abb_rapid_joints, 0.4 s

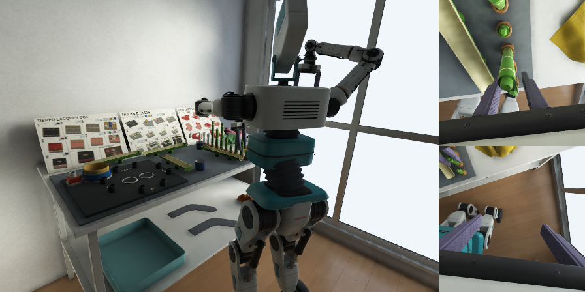R joints 6 133 27 107 -38 102 -149, 300 -323 1225, 0 0 -100, 0 -100 0, 128. L joints 82 9 -88 76 -88 88 91, 452 -16 881, -16 -8 -98, 42 -91 0, 42. Torso joints 362. Base. Camera -771 600 1285, 90 -34 -28, -34 -94 3
T_ROB_R: MoveAbsJ [6.2,133.2,26.5,106.7,-37.9,101.9,-149.0], vmax, fine, tool0;
T_ROB_R: g_MoveTo 128.0;
T_ROB_L: MoveAbsJ [82.2,9.2,-88.1,76.0,-87.6,88.3,91.5], vmax, fine, tool0;
T_ROB_L: g_MoveTo 42.3;
Set_torso [362.1];
Set_base [0.0,0.0,0.0];

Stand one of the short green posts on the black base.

T_ROB_L: g_MoveTo 0.5;
